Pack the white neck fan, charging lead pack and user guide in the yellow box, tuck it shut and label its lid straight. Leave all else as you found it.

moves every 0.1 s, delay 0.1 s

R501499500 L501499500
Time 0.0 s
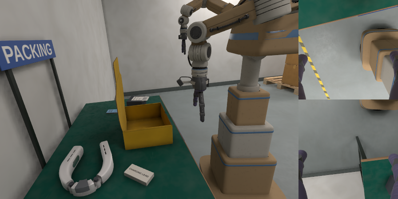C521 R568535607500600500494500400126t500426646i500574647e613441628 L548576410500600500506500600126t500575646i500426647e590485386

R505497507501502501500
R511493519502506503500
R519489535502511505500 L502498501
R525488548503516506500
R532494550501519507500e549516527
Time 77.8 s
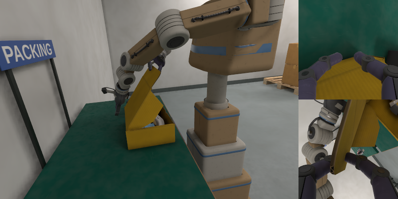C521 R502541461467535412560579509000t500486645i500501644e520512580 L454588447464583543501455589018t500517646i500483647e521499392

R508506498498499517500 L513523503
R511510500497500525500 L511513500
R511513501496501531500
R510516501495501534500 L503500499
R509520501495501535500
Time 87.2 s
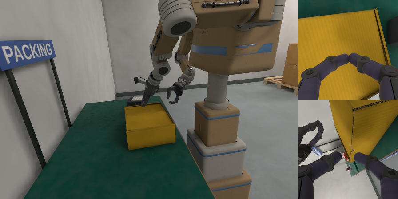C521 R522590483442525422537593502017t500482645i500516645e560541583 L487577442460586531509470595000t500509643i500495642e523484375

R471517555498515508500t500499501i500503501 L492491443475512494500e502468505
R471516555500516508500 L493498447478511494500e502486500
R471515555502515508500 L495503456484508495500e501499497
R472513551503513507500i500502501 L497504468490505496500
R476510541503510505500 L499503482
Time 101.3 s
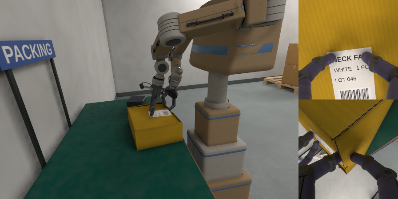C521 R519598472468550419571569514009t500484645i500510645e546539579 L496592448472596496492502600040t500529646i500472647e522497405

L485500492499499500500
L484501493
L484501493
L487500493
hold
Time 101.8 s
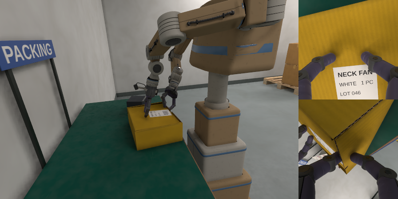C521 R519598472468550419571569514009t500484645i500510645e546539579 L489592445472596495491502600039t500528646i500472647e521497404

hold
hold
L499495498t500488500i500512500
L501490499
L511492504500503500500t500494500i500505500
L521497508500505500500t500495498i500507498
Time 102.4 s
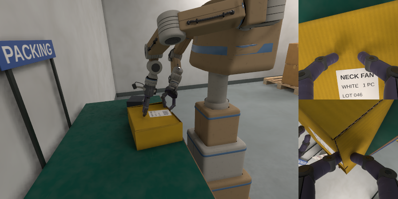C521 R519598472468550419571569514009t500484645i500511645e546539579 L489589445472596495492503600021t500519646i500481647e521495404

L525500510501506500500t500497500i500503500
L524501510501506500500t500494498i500508498
L516504506t500491497i500512495
L506508502500502500500t500501500i500499500
L501509499t500503502i500496502
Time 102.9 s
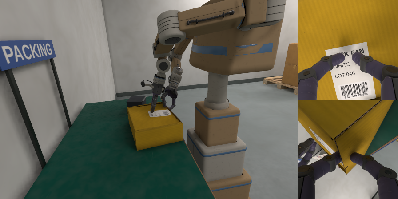C521 R519598472468550419571569514009t500484645i500510645e546539579 L499591449471596498500502600003t500511644i500491643e522497405

L500508499
L500505498500499500500
L500505496500498500500
L500505495500497500500t500504502
L499505493500496500500t500505502i500497502
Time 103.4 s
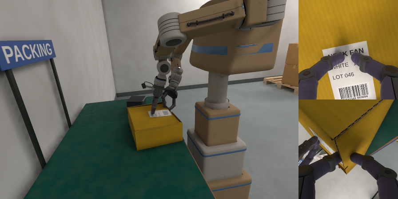C521 R519598472468550419571569514009t500484645i500510645e546539579 L499592450471596499499501600010t500513645i500487645e522498405

L499505492499495500500
L498505491499495500500t500504502i500496502
L497505491499495499500t500503502
L497505491499494499500t500502502i500495502
Li500495502
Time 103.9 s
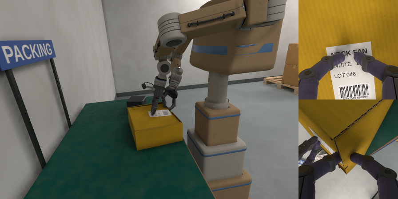C521 R519598472468549419571569514009t500484645i500510645e546540579 L499592448471596498493500600014t500517646i500487646e522498404

Lt500499502
L497506494t500499501
Lt500498501i500495501
Li500496501
Lt500498500
L497505494t500497500
L498497496
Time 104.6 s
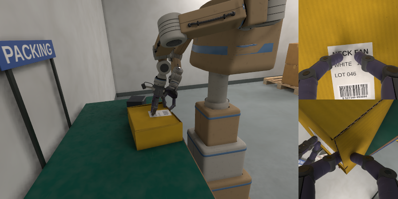C521 R519598472468550419571569514009t500484645i500510645e546540579 L499592448472596497490500599017t500518647i500484647e521498404

L499489501499499500500
L496486512506500498500t500498499i500501499
L492490520512501496500t500500499i500503499
L489495528516501495500
L489499531517501495500
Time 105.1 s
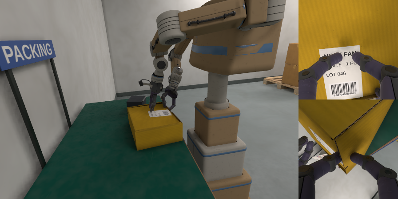C521 R519598472468550419571569514009t500484645i500510645e546539579 L496588453475597507490490599014t500515646i500484647e521496402

L491502526515501496500
L494504518511501497500
L497506510
L499506503503501500500
L501506500
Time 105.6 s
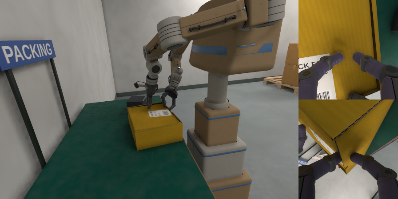C521 R519598472468550419571569514009t500484645i500510645e546539579 L493590465481595525490472596014t500515646i500485647e522500400

L501505497
L501502496
L501501495
L502501494
L502500493i500496501
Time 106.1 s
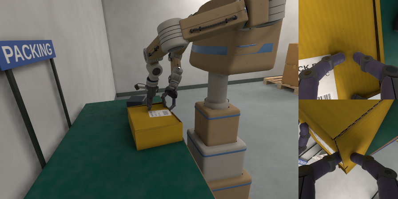C521 R519598472468550419571569514009t500484645i500510645e546539579 L493592463480594526491471595011t500515646i500488646e522502398

L502500493i500495502
L502500493
L502500493i500494502
L502500493i500493502
Li500493503
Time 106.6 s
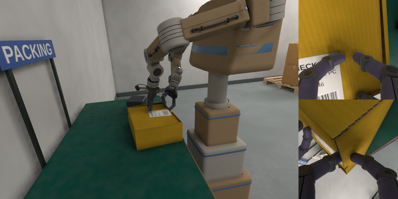C521 R519598472468550419571569514009t500484645i500510645e546539579 L494592461480594527491471595010t500515646i500488645e522502395

Li500492503
hold
Li500491503
hold
Li500490503
hold
L500502498i500489503
L500503498i500489504
L501504496i500488504
L501503494i500487504
L502503492
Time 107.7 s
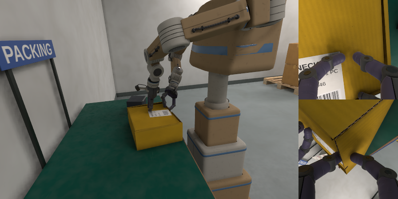C521 R519598472468550419571569514009t500484645i500510645e546539579 L494592460480594527491471595010t500515646i500489645e522502394

L502503491i500484505
L502503492i500483505
Li500482506
Li500481506
Li500480506
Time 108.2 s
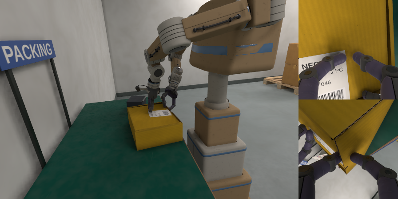C521 R519598472468550419571569514009t500484645i500510645e546539579 L495592458480594527491471595009t500515646i500489645e522502392

Li500479506
Li500478506
L502503496i500477506
L510503493
L518503491i500476506
L525504494i500476506
L527505498
L529505502i500478506
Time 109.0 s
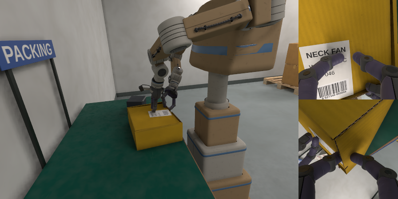C521 R519598472468550419571569514009t500484645i500510645e546539579 L502592456480594527491471595013t500515646i500485646e522502388

L529506502
L529506501
L528506498
L522506489
L513506480i500481504
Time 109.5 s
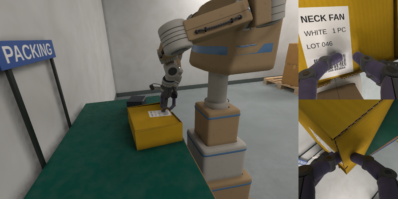C521 R519598472468550419571569514009t500484645i500510645e546539579 L514592457479594527491471595015t500515646i500483647e523504388

L499506479i500481504
L486504483
L477503487
L474503492i500478505
L472503494
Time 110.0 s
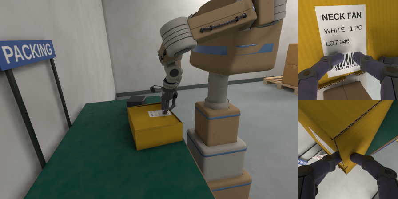C521 R519598472468550419571569514009t500484645i500510645e546539579 L511592450481594527491471595013t500515646i500485646e523503381

L473503493
L473503492
L476504493
L484504495
hold
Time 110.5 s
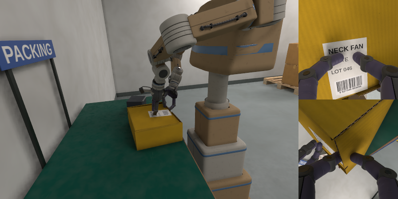C521 R519598472468550419571569514009t500484645i500510645e546539579 L498591448481594527491471595013t500515646i500485646e523501381

hold
Li500478505
R497505500 L498504497t500506500i500472504
R497498500t500501500i500503500 L498499497t500516500i500460501
R497488500t500492500i500513501 L499493496i500457500
R497477501t500485501i500519502 L502485493i500459499
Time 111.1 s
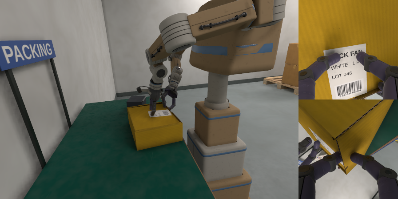C521 R518596472468551420571568515014t500484645i500515645e545539580 L497590447481594527491471595042t500528646i500469647e523500381

R500469505t500485501i500517501 L506476488i500469498
R502464519 L513465479i500498499
R502461533i500505500 L518458470500500500500i500521500
R501460541i500501500 L519455465i500526501
R500462540 L518458465i500520500
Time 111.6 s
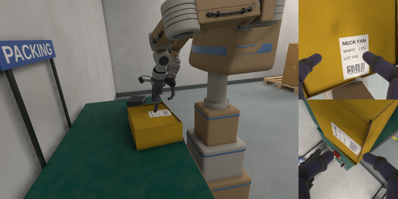C521 R518578484468552421572568515045t500469646i500531647e546523593 L503572436480594527491471595055t500531646i500459647e526488367

R500469532 L515466471e514473473
R500478521 L511476480e511480482
R500488512 L506486488e506489492
Le502496498
hold
